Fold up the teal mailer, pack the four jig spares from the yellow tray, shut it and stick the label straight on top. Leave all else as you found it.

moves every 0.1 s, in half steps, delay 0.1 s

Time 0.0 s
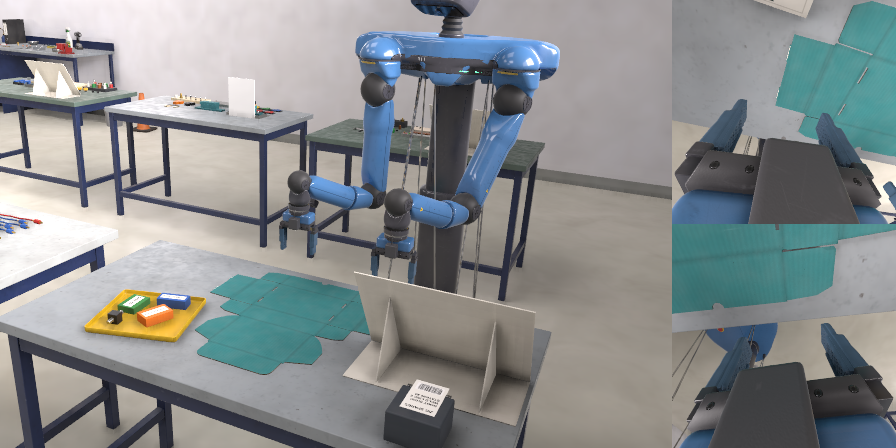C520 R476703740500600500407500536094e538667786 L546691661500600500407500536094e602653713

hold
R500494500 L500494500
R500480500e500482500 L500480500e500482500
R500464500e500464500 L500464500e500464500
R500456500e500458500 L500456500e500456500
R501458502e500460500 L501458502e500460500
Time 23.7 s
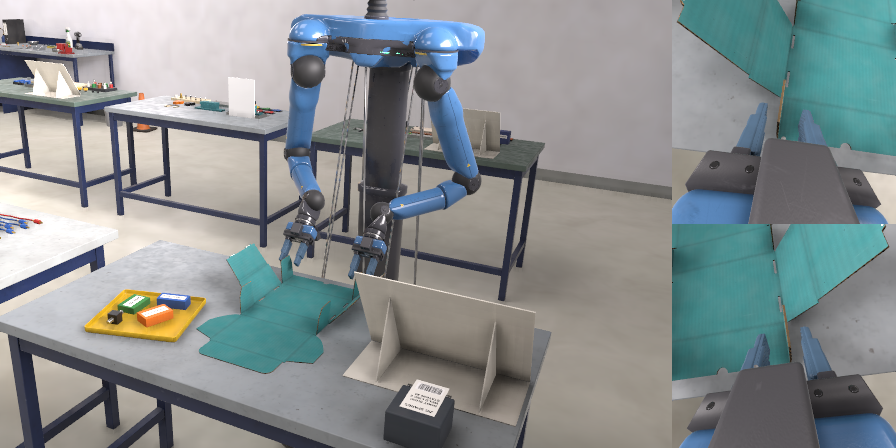C520 R469709729469571437410500544043e469646841 L524709702469571437410500544044e614646768

R498494494516502492500 L500496492516500492500
R492488484531502484464 L493488481531500484500
R490488478539500481500 L488486478539500481470
R490490478539498481500 L488490478540500481500
R489494476540500479500 L488492478540500479500
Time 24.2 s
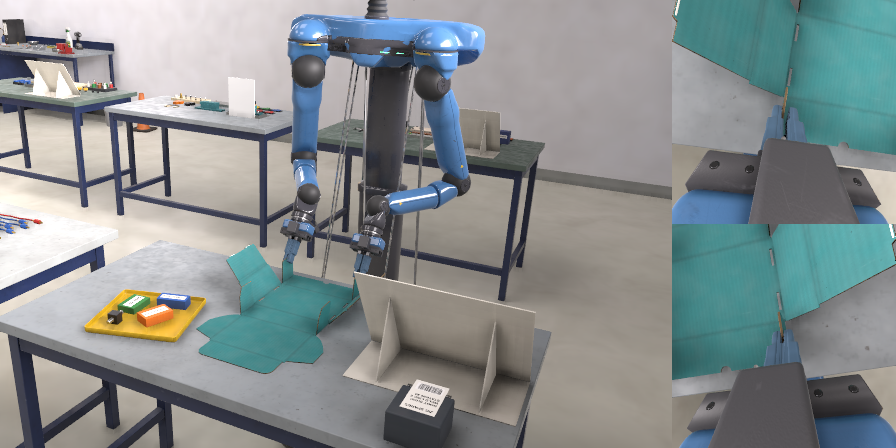C520 R468707727476584452410500545002e477650834 L524707700476584452410500544003e604650771

R488496476540500479500 L488496478538500480500
R488500476540500481500 L488500476538500480500
R488504476540500481500 L487506474540500479500
R488508476539502481500 L487510474538500480500
R488512476537502482500 L489512476536498480500
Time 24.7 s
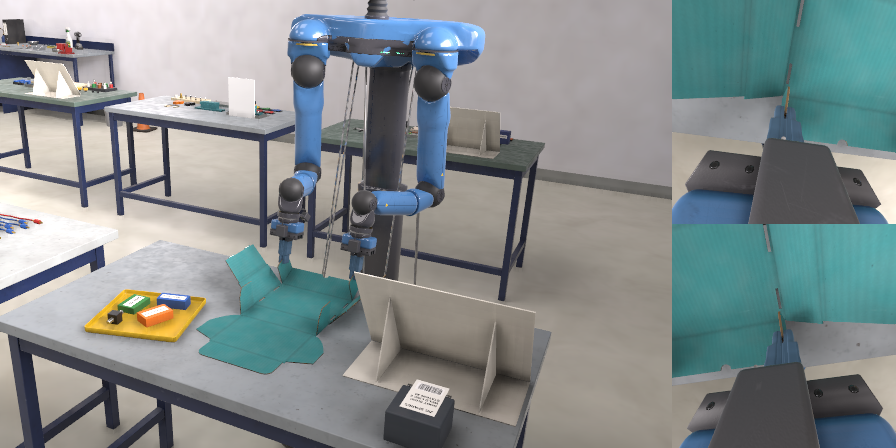C520 R466705721492598483410500544002e480656806 L521705694491598483411500545002e580656757

R488514478537500482500 L489516476535498482500
R490516480533500485528 L490516478531498484500
R494514487518500491500 L494516485518500489500
hold
hold
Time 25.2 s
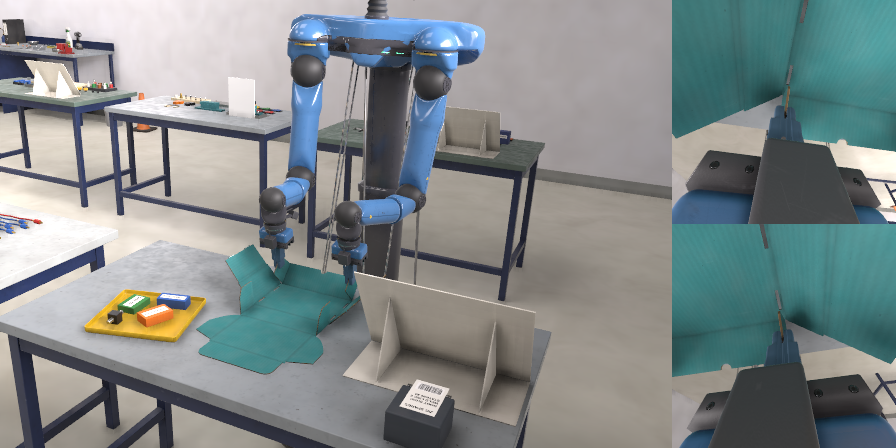C520 R463706715509598518410500544002e475654782 L518706688509598519411499545002e564654738

hold
hold
R497496497499502502506
R497466497489500505500
R504436499481496505504
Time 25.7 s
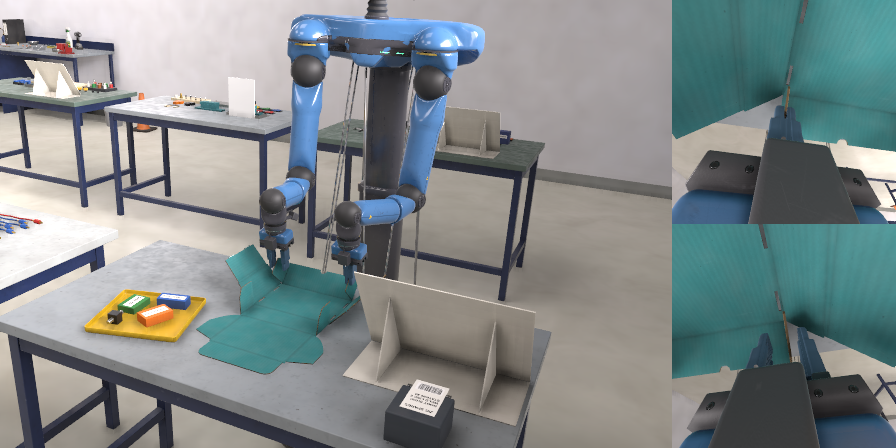C520 R463707715508598516410500544036e475654783 L518706688508598518411499545002e564654738

R527442501479480499500
R552464501479460491500
R568480500476446486500
R575486501469438485500
R575492503468438488500
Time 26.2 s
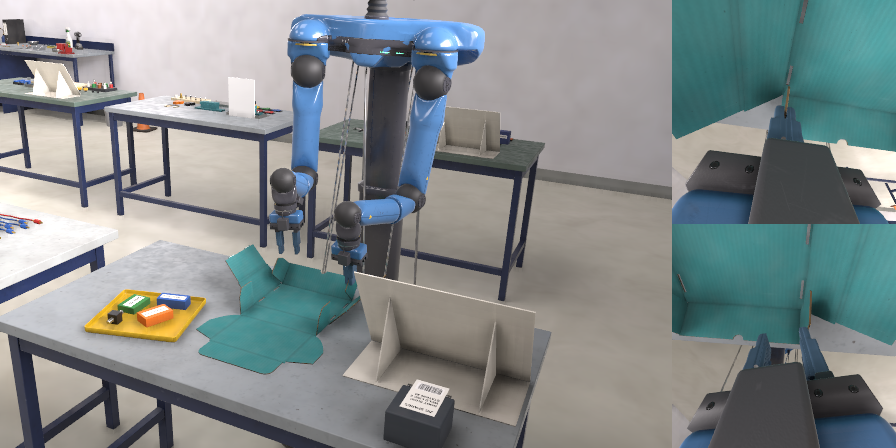C520 R473694716511599498402511517040e478656793 L518706688508598518411500545002e564654738

R571496502467440492500
R557508497465442507500
R544520494462444520500
R540524494462446529500
R537526492461448531500
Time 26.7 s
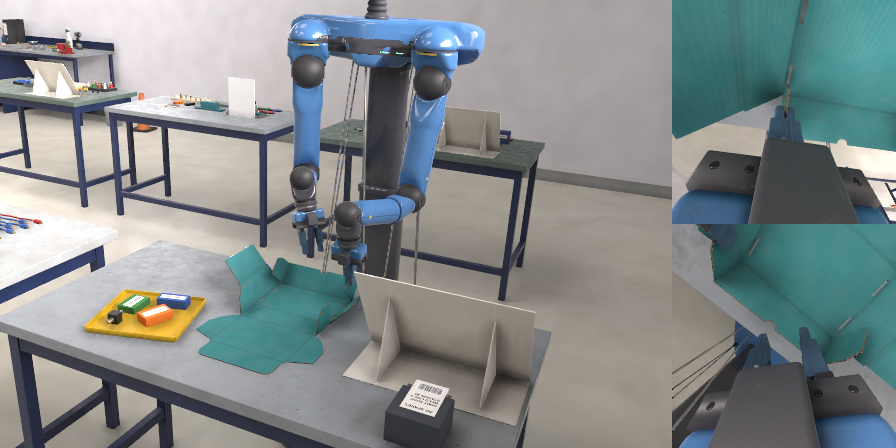C520 R490695716517595474410504457040e479656809 L518706688509598518411500545002e564654738

R535526491459448532500
R535526493459448532500
R537524492461450531500
R536526488464454528490
R526530483474468519500
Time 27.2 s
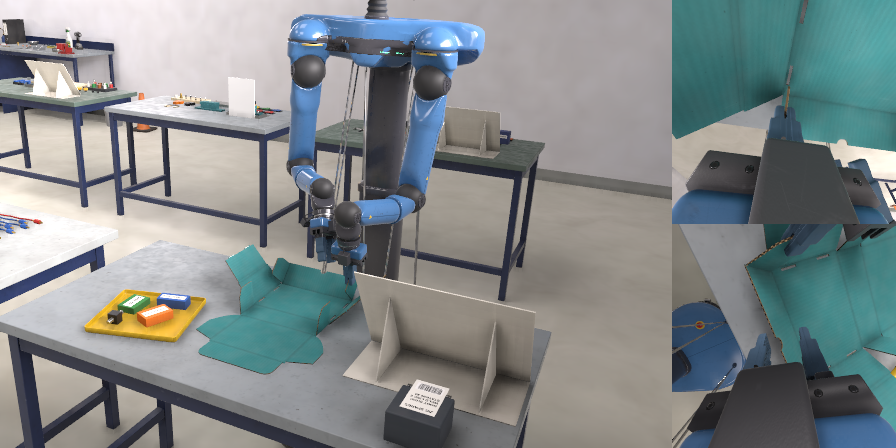C520 R501702715509583446447458427040e472653823 L518706688509598518411500545002e564654738

R516536475486484510500
R508540467495494503500
R506538467501498502470
R503522479500500500500
hold
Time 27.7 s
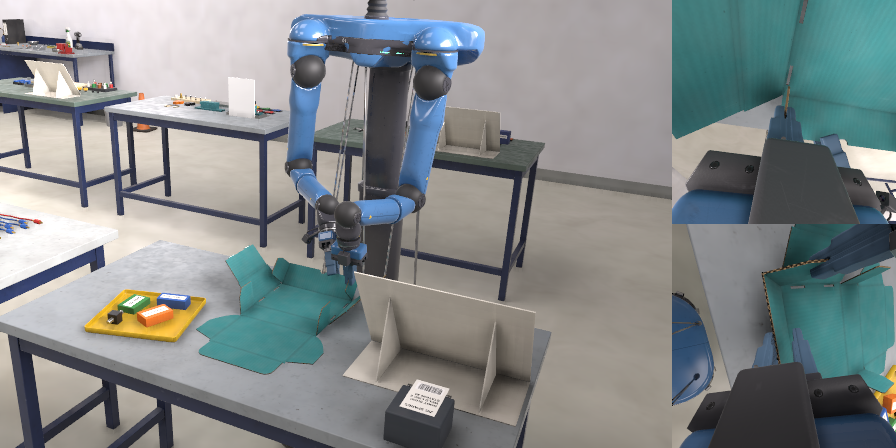C520 R506711709511577437464444425017e472654820 L518706688508598518410500545002e564654738

hold
hold
hold
L503512503498500501528
hold
hold
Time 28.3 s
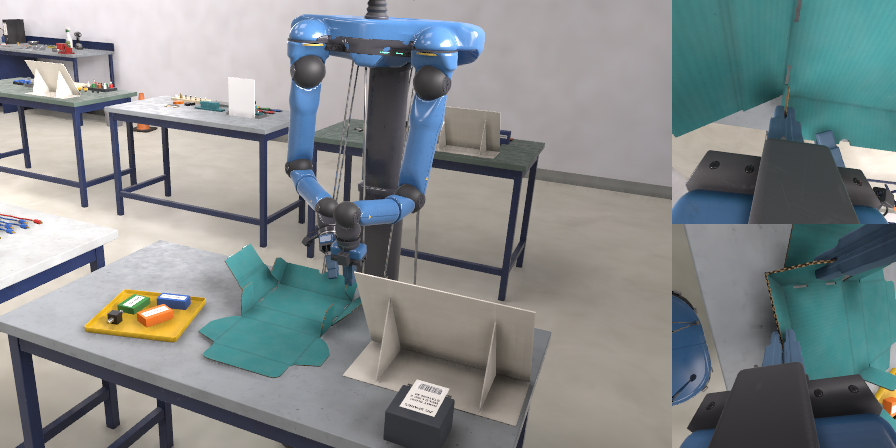C520 R506712708511576436465443426006e472654819 L517706688509598518410500544002e564654738

hold
hold
hold
hold
hold
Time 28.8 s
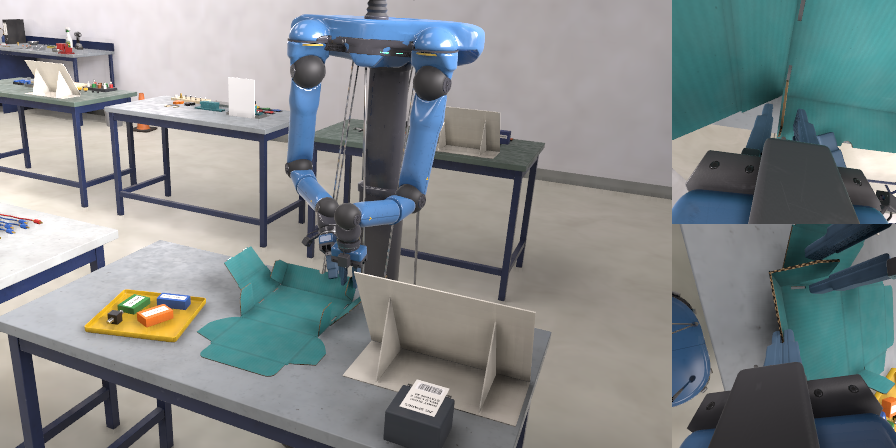C520 R506712707511576436465443426003e473654819 L518707688509598517410500544030e564654739

L499488502497500503520
L500464500493500504500
L500448500488500507500
L499444498483498513500
R500502500507502496500 L494456485486514510540
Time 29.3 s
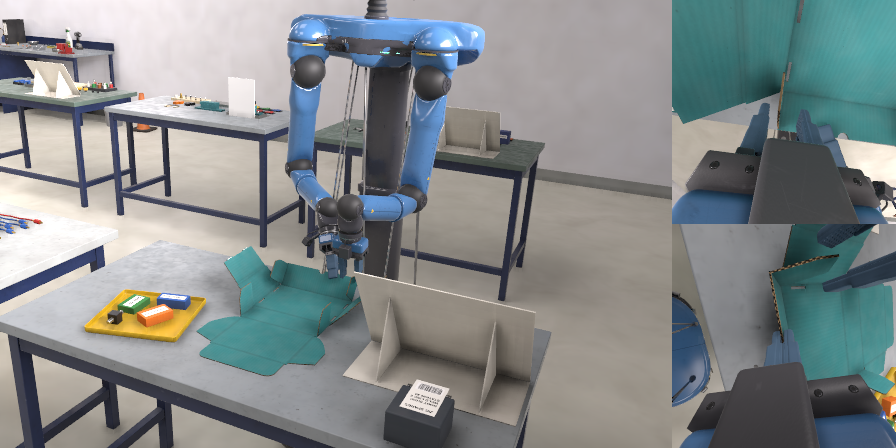C520 R505712707511576436465443426003e473654819 L518700688505599511410499544045e566655741

R497500497516502492500 L481474460491544505536
R496500493522502488500 L472486441496564501500
R495500491522502488500 L470490434500568500500
R495500491522500488500 L470492434500568500500
R495502491522500488500 L471494437497566503500
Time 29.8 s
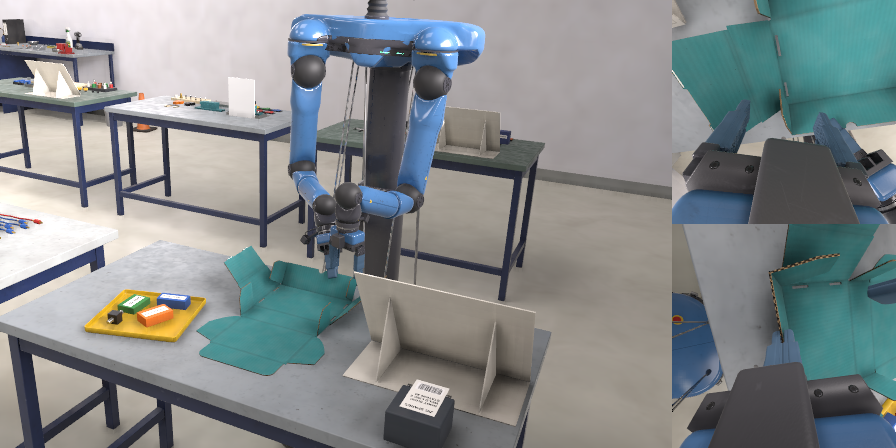C520 R505711707514582444462452421003e475655815 L514693679502600503432499573086e561653735

R495502491522502488500 L471500439495568505500
R496504493520502490500 L469508440497568505500
R496506493520502490500 L469516438497568503500
R495508491520502490500 L469520438498568501500
R496508493520502490500 L469524440498566501500
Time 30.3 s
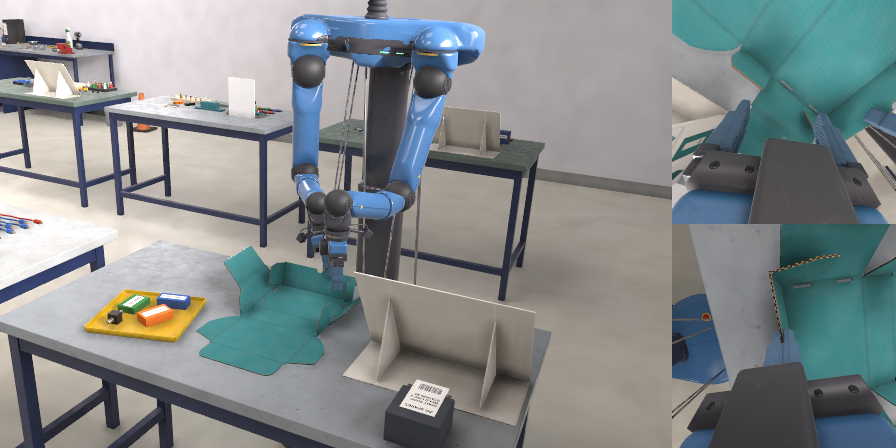C520 R504710704523589460458472414003e478656806 L505694659500600500497500600086e552647722

R496510493518502491500 L471526444498562501500
R496510493518502491500 L479536458500548500500
R497512495520502490500 L490552480500522500500
R497512495520502490500 L499566496498506501500
R497512495521502492500 L501570502
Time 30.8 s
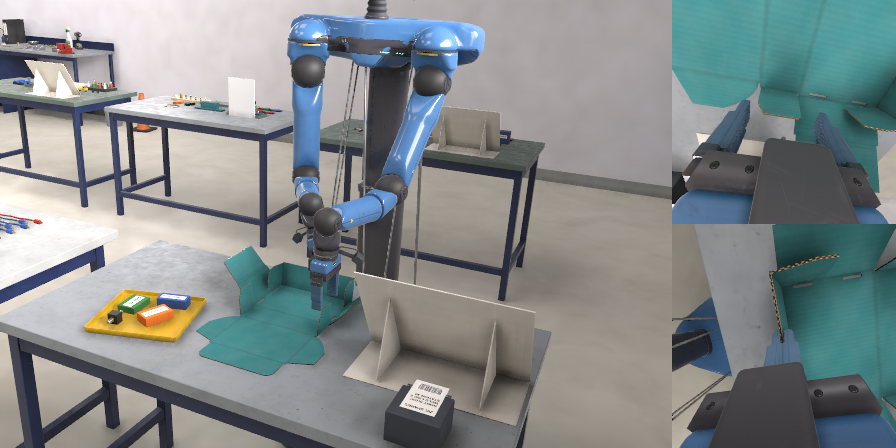C520 R503709702530592474457489411003e480656797 L499703647501600501544499590086e545640711

R497512497515502494500 L502552508
R498512501510502497500 L508522514
L510496520
L512478528
L515470531
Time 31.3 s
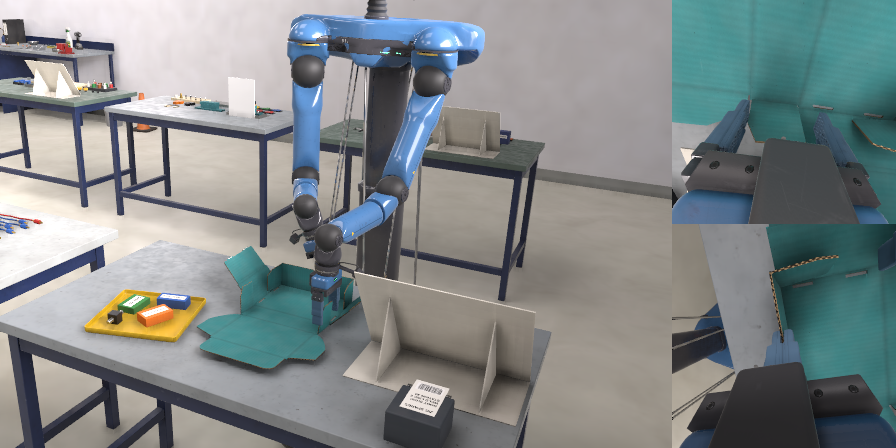C520 R502709701534592483457499410003e480656791 L500713649500600499544501590088e547642713

L518472535
L519478539
L520484542
L523490546
L523496548
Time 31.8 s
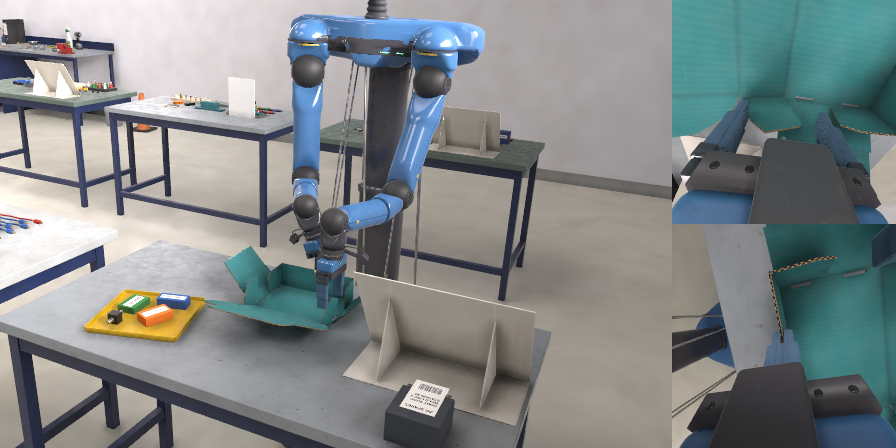C520 R502709701535592483458500409003e480656790 L503705657499600497544503590088e552647722

L523504548
L523510548
L523516546508500498489
L521522540
L517522533508500498477
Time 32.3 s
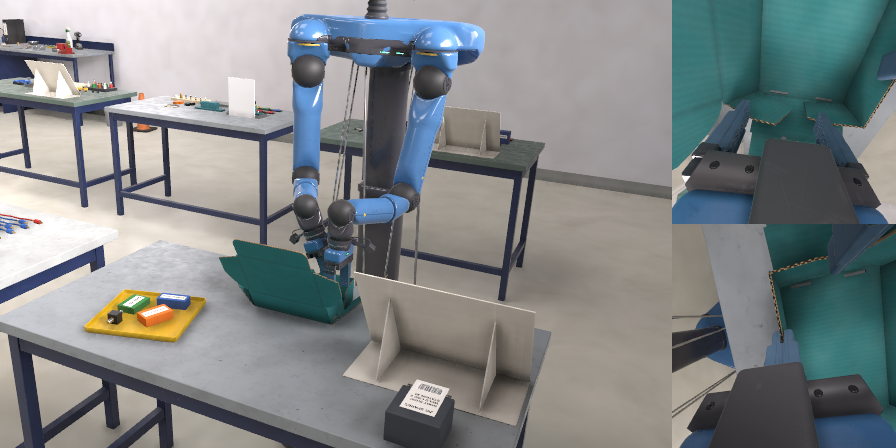C520 R502709701534592483458499409003e480656790 L508703668499600497544504590087e559652732

L512520524
L507512512
L506510509
L507512511
L507518511
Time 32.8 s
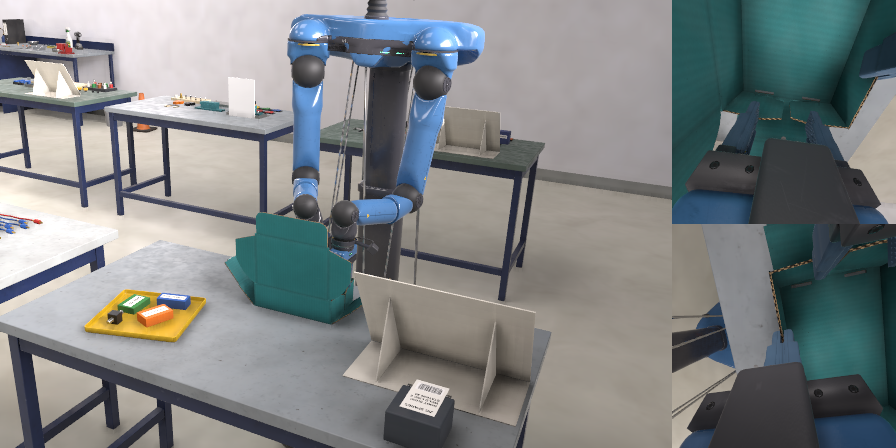C520 R502709701534592483457500410002e480656791 L510705673499600498545502589063e562653735

L507520511
L507520511
hold
hold
R499500498500500500500
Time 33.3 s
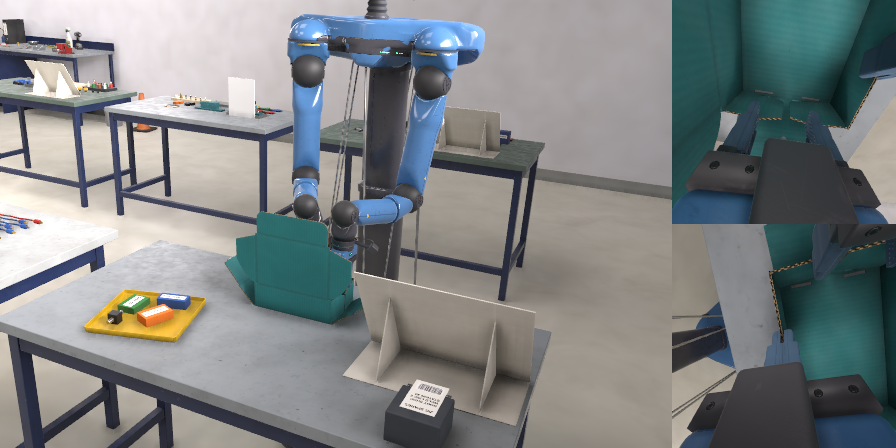C520 R502709701534592483457499410002e480655790 L510705673499600498545502589062e561653735

hold
hold
hold
R500500500500500500500
hold
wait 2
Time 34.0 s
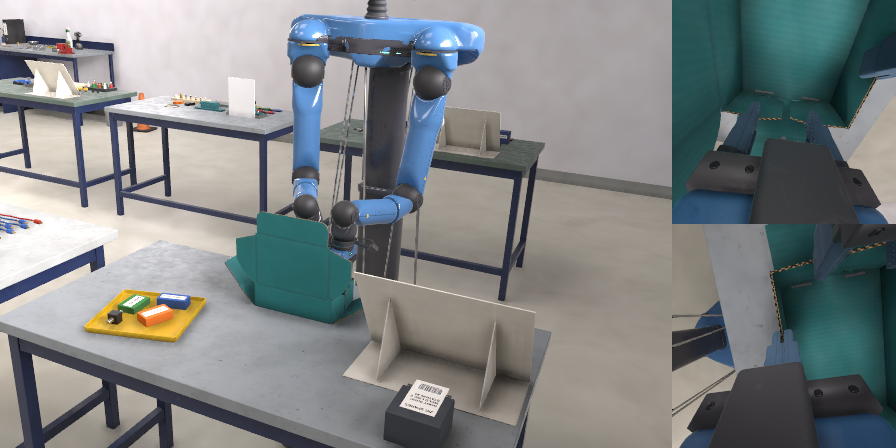C520 R502709701534592483458499409002e480656791 L510705673499600498545502589062e562653735

hold
R499500498502500499527
hold
hold
hold
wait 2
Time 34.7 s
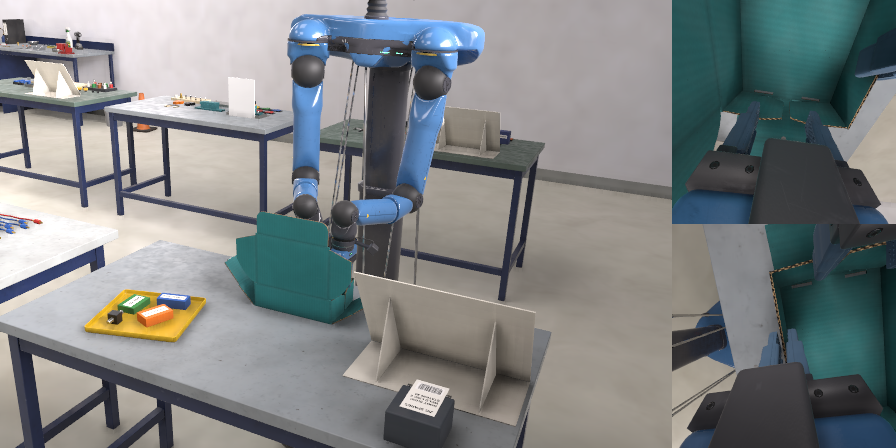C520 R502709701535592484458499409019e480656790 L510705673499600498545502589063e562653735

hold
hold
R493482504500504500514
R478452510501506502500
R455438516506514498484
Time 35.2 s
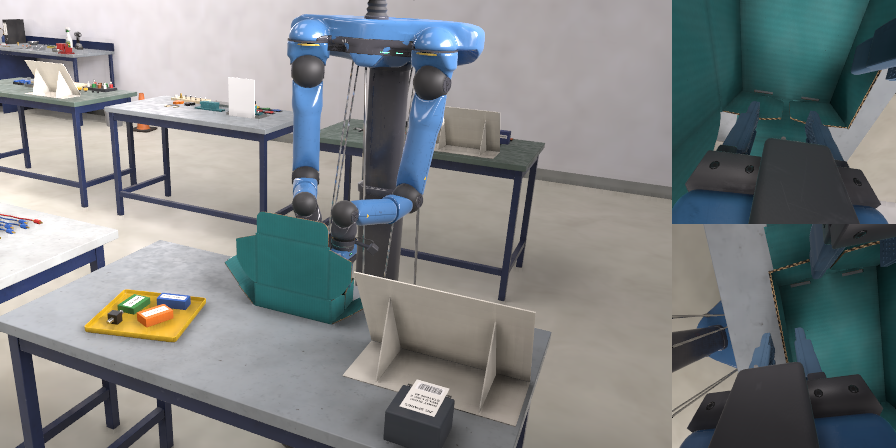C520 R502707701534592483457500410029e480656791 L510705673499600499545502589063e561653735

R426442518512530493500
R403450517515544488500
R391456519517552487500
R387460520519554487500
R385460520521556486500
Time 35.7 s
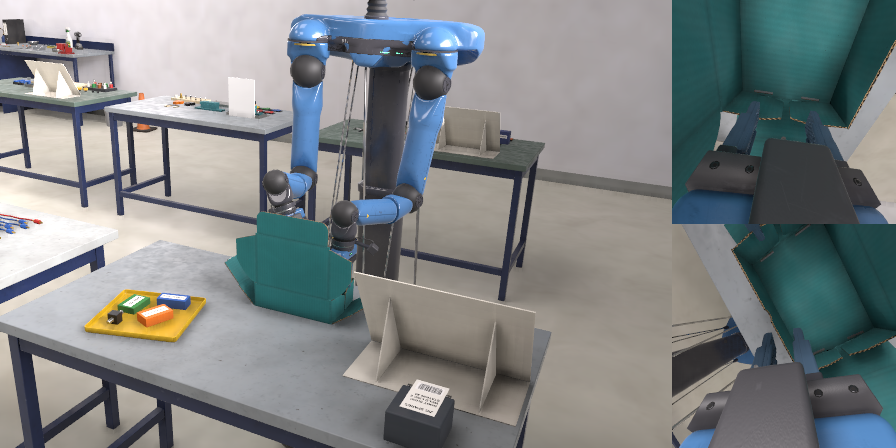C520 R477691707536591482428515432018e477656793 L510705673499600499545502589063e562653735

R385466520519558485500
R387474518513560486500
R388492513507562486500
R389514511496568486500
R387528511491572488500
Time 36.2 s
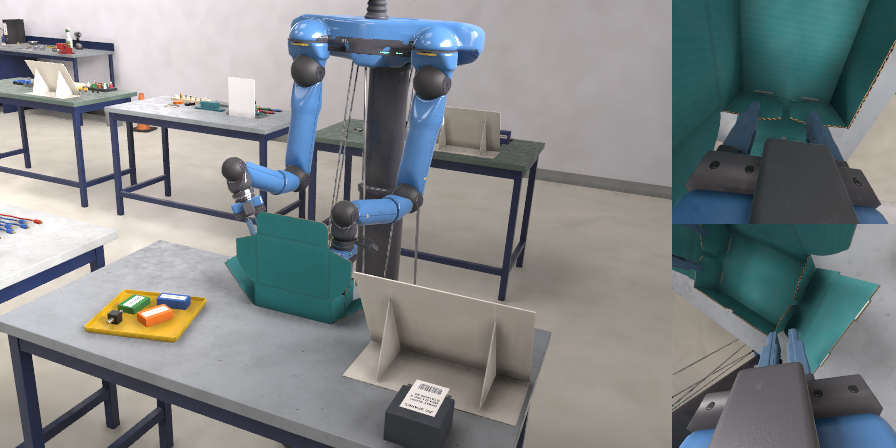C520 R446684712537588470407533483013e471655789 L510705673499600499545502589063e562653735

R387532511489574490500
R393538512487570489500
R406546511486562487500
R432560508486546487500
R468578504486524485500
